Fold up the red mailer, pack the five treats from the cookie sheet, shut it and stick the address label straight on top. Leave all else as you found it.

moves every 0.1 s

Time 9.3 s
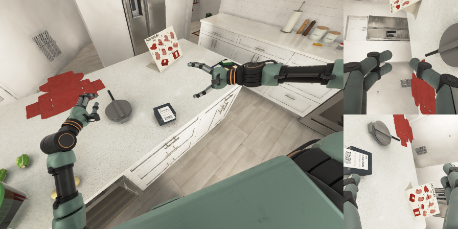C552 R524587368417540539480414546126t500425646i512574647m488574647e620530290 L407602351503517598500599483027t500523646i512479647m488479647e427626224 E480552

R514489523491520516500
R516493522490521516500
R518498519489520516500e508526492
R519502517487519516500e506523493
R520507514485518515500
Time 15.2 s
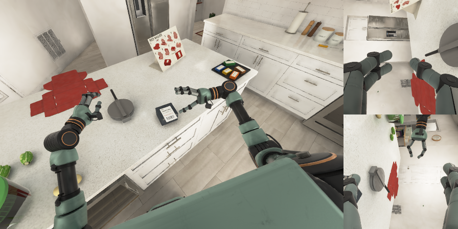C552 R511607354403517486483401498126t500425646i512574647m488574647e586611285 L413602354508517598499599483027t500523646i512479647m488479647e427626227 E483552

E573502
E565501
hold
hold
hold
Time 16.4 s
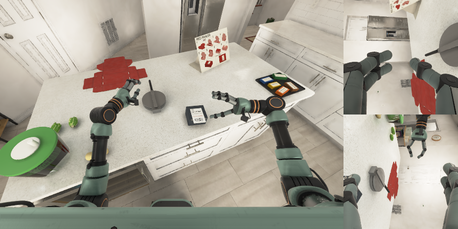C552 R547607344403517515483401503126t500425646i512574647m488574647e599611257 L454602374536517592494599484027t500523646i512479647m488479647e429626248 E500552

B491518498
B488524497
B486530496
B484536495
B481542495
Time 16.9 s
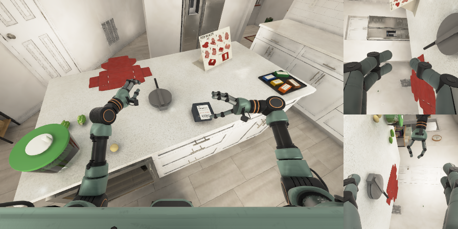C552 R547607344403517515483401503126t500425646i512574647m488574647e601611258 L453602374536517592494599484027t500523646i512479647m488479647e431626249 E500552

B479547494
B477551493
B475556493
B474558493
B472562492
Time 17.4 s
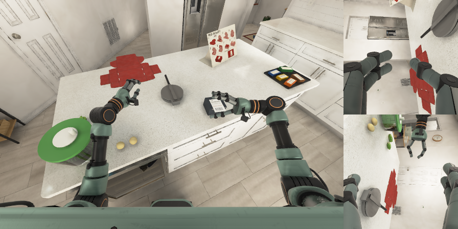C552 R547607344403517515483401503126t500425646i512574647m488574647e602611259 L454602374536517592494599484027t500523646i512479647m488479647e432626249 E500552

B471564491
B471564491
B471565491
B470565492
B470565492
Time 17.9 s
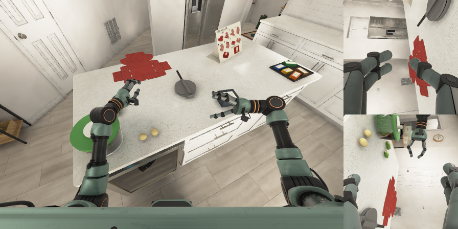C552 R547607344403517515483401503126t500425646i512574647m488574647e603611259 L454602374536517592494599484027t500523646i512479647m488479647e433626249 E500552

B471565491
B472562492
B473560492
B475556493
B476552493
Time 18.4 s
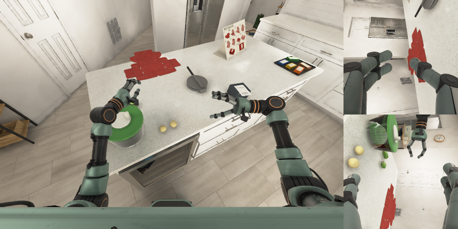C552 R548607345403517515483401503126t500425646i512574647m488574647e603611259 L454602374536517592494599484027t500523646i512479647m488479647e433626250 E500552

B478548494
B481543494
B483539495
B485533495
B488526497
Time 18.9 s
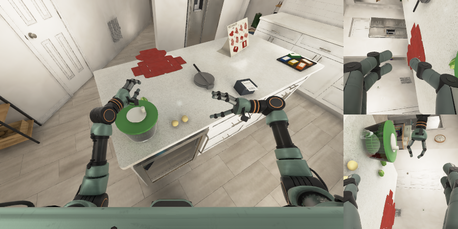C552 R548607345403517515483402503126t500425646i512574647m488574647e602611259 L454602374536517592494599484027t500523646i512479647m488479647e432626249 E500552

B490520497
B493514498
B497507499
hold
hold
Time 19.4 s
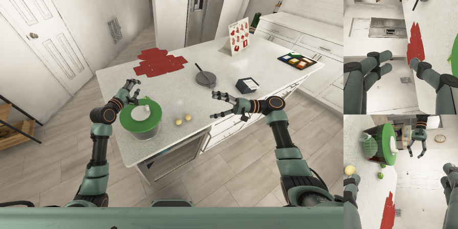C552 R548607345403517515483401503126t500425646i512574647m488574647e600611258 L454602374536517592494599484027t500523646i512479647m488479647e430626248 E500552

R501488499t500504500i500496500m500496500
R500474498t500512500i500488500m500488500
R499469497
R498472497t500510499i500489499m500489499
R498482498t500507499i500489499m500489499
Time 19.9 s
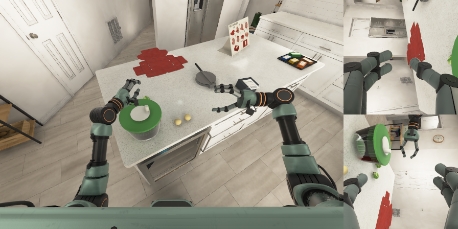C552 R547595344403517515483402503104t500438646i512560647m488560647e603608259 L454602374536517592494599484027t500523646i512479647m488479647e430626248 E500552

Rt500506500i500489500m500489500
Rt500506500i500488500m500488500
Rt500506500i500487500m500487500
Rt500508500i500488500m500488500
Rt500508500i500488500m500488500
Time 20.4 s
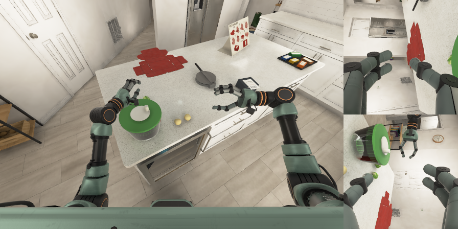C552 R547594344403517515483401503077t500448645i512542646m488542646e603607259 L454602374536517592494599484027t500523646i512479647m488479647e430626248 E500552

Rt500509500i500488500m500488500 B499501500
R500499499t500509500i500488500m500488500 B498506497
Rt500509500i500488500m500488500 B495515492
Rt500509500i500489500m500489500 B491525486
Rt500512500i500495500m500495500 B488534482
